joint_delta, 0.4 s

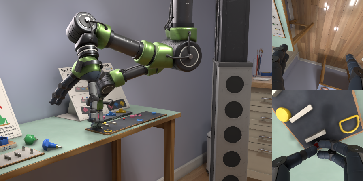R joints -25 -1 74 -49 -67 -81, 463 -142 841, 12 -3 -99, -56 82 -10, 0, tips 0 -9 130, 12 10 132, -12 6 129. L joints 29 -8 119 -35 -111 -63, 369 448 1056, 31 17 -93, -86 47 -20, 126, tips 0 75 145, 12 -74 147, -12 -74 147. Torso joints 827. Base. Camera 68 1386 1264, 13 -98 -16, -99 -13 0

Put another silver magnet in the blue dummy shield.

R552491574520368534499t500503498i500496498m500500500 B500500500
